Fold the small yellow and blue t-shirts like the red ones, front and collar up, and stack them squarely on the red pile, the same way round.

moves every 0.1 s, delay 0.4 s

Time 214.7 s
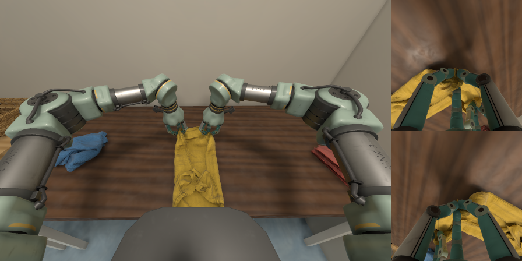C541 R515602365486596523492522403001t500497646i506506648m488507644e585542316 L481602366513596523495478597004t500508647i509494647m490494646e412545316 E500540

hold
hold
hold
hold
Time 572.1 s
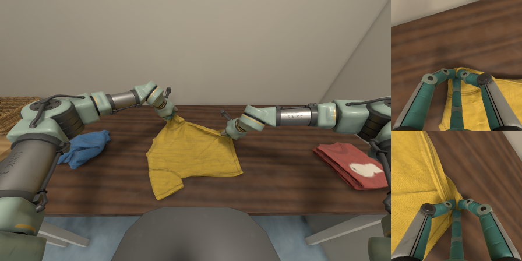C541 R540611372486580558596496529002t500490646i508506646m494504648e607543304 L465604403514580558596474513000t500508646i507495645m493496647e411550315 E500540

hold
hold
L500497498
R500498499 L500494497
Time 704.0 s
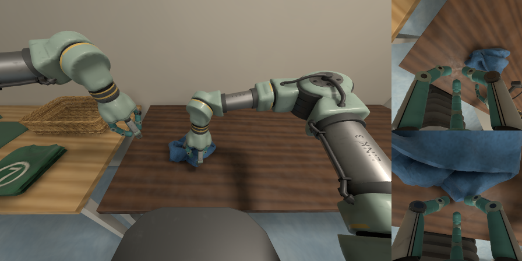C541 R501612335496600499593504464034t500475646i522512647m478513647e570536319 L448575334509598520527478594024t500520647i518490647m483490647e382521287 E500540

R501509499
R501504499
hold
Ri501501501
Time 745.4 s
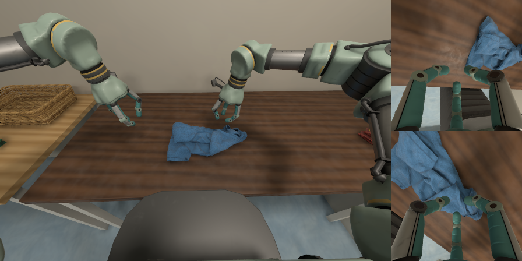C545 R532591360485599505595513527034t500475647i521513646m479512647e593526310 L446575339521598507568480570034t500525647i521487647m479487647e380525289 E500545

hold
R500500499500501500500t500497500i503501500m497502500 L504502497500503501500
R499502499 L507506495500507501500
R499505500499502499500t500497500 L512512493500511502500
R498506500499503498500 L515516492500514503500
R498507500499504498500 L517519491500518503500
R498508500499505498500 L518520490500520503500
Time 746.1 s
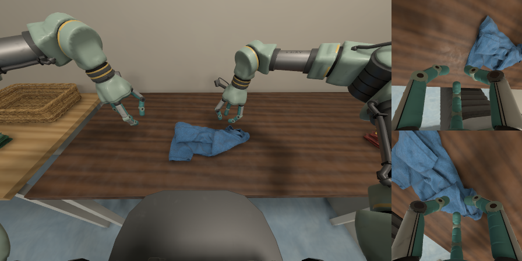C545 R533592360485599505596513526037t500474647i523513646m477513647e594526310 L447576339521598507570480568034t500525647i521487647m479487647e381525290 E500545

R498508500499505498500 L518520490500520503500
R497508500499505498500 L519520490500520504500
R497508500499505498500 L518520490500520504500
R498508500499505498500 L517519491500521504500
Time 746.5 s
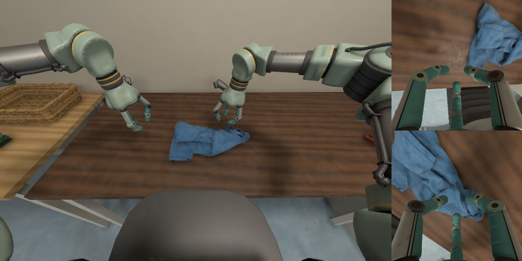C545 R532594360487599504597511522040t500472647i524514646m476514647e592527311 L452582336518598503582483555034t500525647i521487647m479487647e384526294 E500545

R498508500499504498500 L516519491500521503500
R498507500499504497500 L516517492500521503500
R498507500499504497500 L515517492500520503500
R498507500499505497500 L515518491501520504500
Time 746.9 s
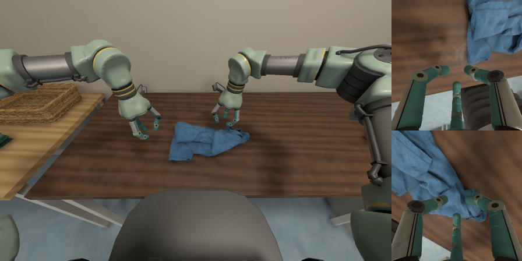C545 R531597361490599503598509516040t500472647i524514646m476514647e589528313 L458589333514599499593487534034t500525647i521487647m479487647e389528299 E500545

R497511500499506497500 L520524489502518505500
R496514501499506497500 L525531486503515505500
R496516501499506497500 L527534486503513505500
R496515501499505497500 L525531486503511504500
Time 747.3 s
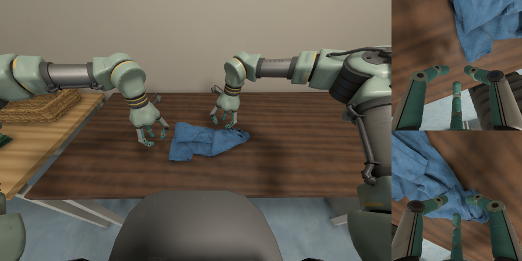C545 R530600361493600502599506511040t500472647i524514646m476514647e586529314 L463595331510599496599491509034t500525647i521487647m479487647e395529304 E500545

R496511500499504497500 L519524489502509503500
R498508500499504497500 L513516492502507502500
R499504499 L507509495
L503503498501502501500
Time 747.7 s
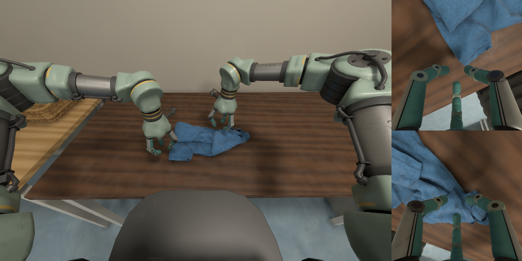C545 R529606362497600501600503504040t500472647i524514646m476514647e583532316 L471606327503600498600497491034t500525647i521487647m479487647e404533310 E500545

hold
hold
hold
hold
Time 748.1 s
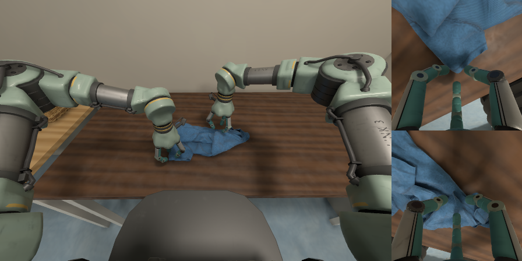C545 R528609362500600500600500500040t500472647i524514646m476514647e580533317 L475612324500600500599500483034t500525647i521487647m479487647e408535313 E500545

hold
hold
R501499499
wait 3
R500503499 L500503498
R499507500 L499508498
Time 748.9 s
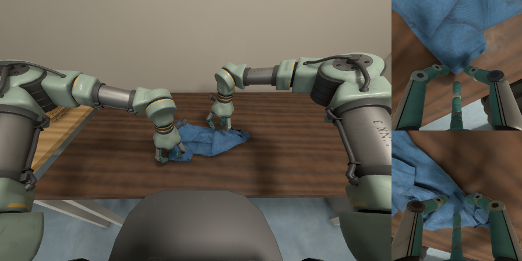C545 R529609362500600500600500500040t500472647i524514646m476514647e580533317 L475612324500600500598500483034t500525647i521487647m479487647e408534313 E500545

R499511500 L499512497
R498511501 L498513497
R499511501 L498513497
R499510500 L499512498
R499507500 L499508498
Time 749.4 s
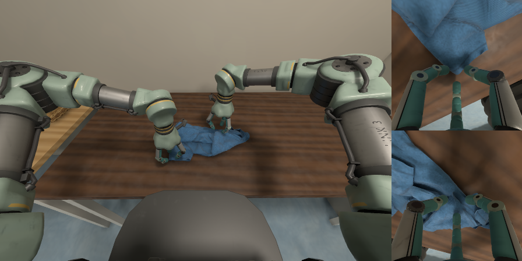C545 R528611362500600500600500500040t500472647i524514646m476514647e580534318 L475614324500600500598500483034t500525647i521487647m479487647e408536314 E500545

R500503499
R500500499
Li501500501
hold
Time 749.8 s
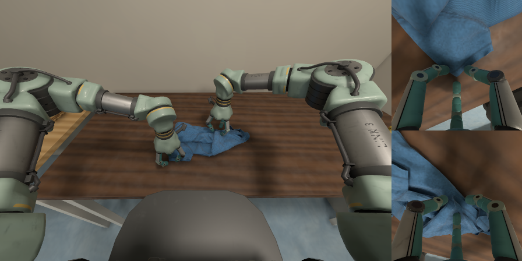C545 R528615363500600500600500500040t500472647i524514646m476514647e579537318 L474619324500600500598500483034t500525647i521487646m479487647e408539314 E500545

hold
Rt500506500i496498500m505497500 L500501499t500495500i497503501m505503500
R500499499
Rt500506500i496498500m505497500 L501501499t500495500i496503500m505503500
Rt500506500i496498500m505497500 Lt500495500i496503500m505503500
Rt500506500i496498500m505497500 Lt500495500i496502500m505503499
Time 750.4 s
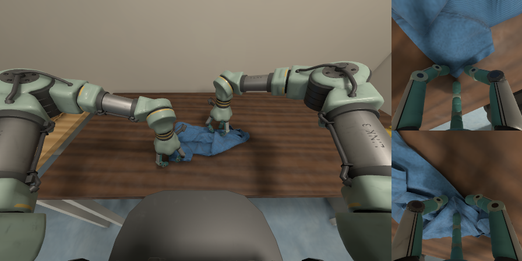C545 R528615363500600500600500500040t500472647i524514646m476514647e579537318 L474619324500600501598500483033t500525646i521487646m479488647e408539314 E500545

Rt500506500i496498500m505497500 Lt500495500i497502500m505503499
Rt500506500i496498500m506497499 Lt500496500i497502500m505503499
Rt500506500i496498500m506497499 Lt500496500i497502500m504502500
Rt500506500i496498500m505497500 Lt500496500m503502500
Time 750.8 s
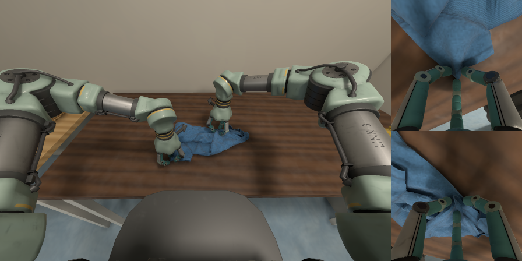C545 R528615363500600500600500500025t500482647i519511647m482510647e579537318 L474619324500600500598500483018t500517646i515491646m486492647e408539314 E500545

Rt500506500i496497500m504497500 Lt500496500i497502500m504502500
Rt500506500i496497500m505497500 Lt500496500i497502501m504502500
Rt500506500i495497500m505497500 Lt500496500m504503500
Rt500507499i495497500m506496499 Lt500495500i496502501m505503500
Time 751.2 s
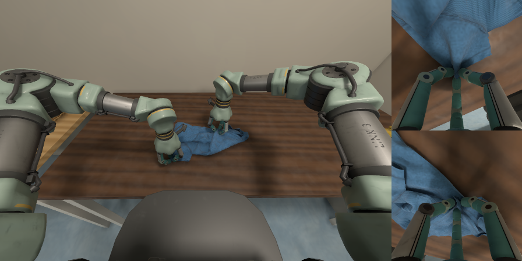C545 R528615363500600500600500500013t500488647i515509647m488507647e579537318 L475619324500600500598500483009t500512646i512493646m490494646e408539314 E500545

Rt500508499i495497500m507495499 Lt500498499i501500500m506504499
Rt500504498i494496499m503497498 Lt500499499m505503499
Ri493495498 Lt500485492i483510490m518511488
Rt500505497i495497498m506495497 Lt500473483i469517477m530518473
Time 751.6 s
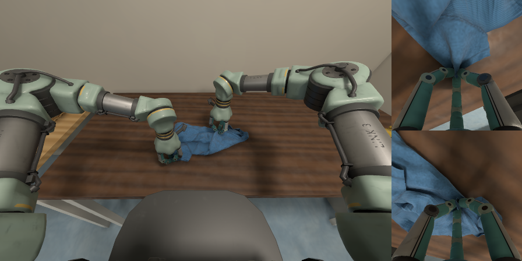C545 R528615363500600500600500500005t500493649i511506648m491507649e579537318 L475618324500600500598500483005t500510648i511494647m492495648e408539314 E500545

Rt500519490i482489487m521487487 Lt500466475i463521465m538523459
Rt500530480i469482473m534480472
Rt500538472i461477460m541475458
Rt500537472
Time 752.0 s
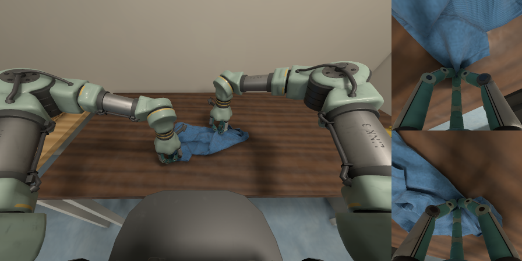C545 R528615363500600500600500500004t500492649i509505649m491506649e579537319 L474619324500600500598500483001t500509647i509495646m494496648e408539314 E500545

L500502500
hold
L501502501
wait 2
L501502501
hold
L502502501
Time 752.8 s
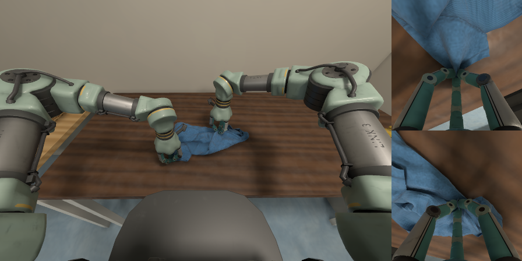C545 R528615363500600500600500500002t500494648i508506648m492507648e579537319 L475619324500600500598500483001t500508647i509495646m494495648e408539314 E500545

hold
hold
L501502501
hold
L502502501
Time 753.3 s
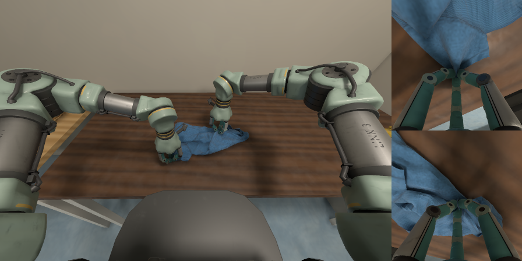C545 R528615363500600500600500500002t500494648i508506648m492507648e579537319 L475619325500600500598500483001t500508647i509495646m494495648e409539315 E500545

hold
hold
hold
R501496498 L500499500
R501492496500502500500 L500496500
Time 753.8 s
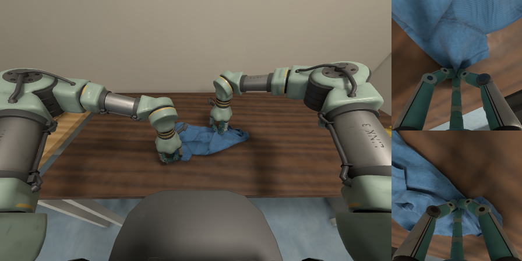C545 R528615363500600500600500500002t500494648i508506648m492507648e579537319 L475619325500600500598500483001t500508647i509495646m494495648e409539315 E500545

R502487495500503500500 L500491500
R502484493500504500500 L500486499
R502480491500505500500 L501482498
R502479490500505500500 L501481498
R503478490500505500500 L500480499
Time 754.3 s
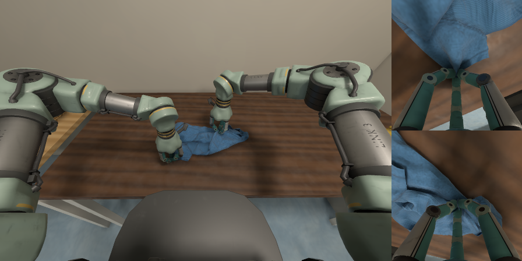C545 R528614362500600500600500499002t500494648i508506648m492507648e580536318 L475618325500600500598500483001t500508647i509495646m494495648e409538314 E500545

R503479491500505500500 L500480499
R503480492500505500500 L500482499
R502482492500505500500 L500484499
R502486493 L500488499
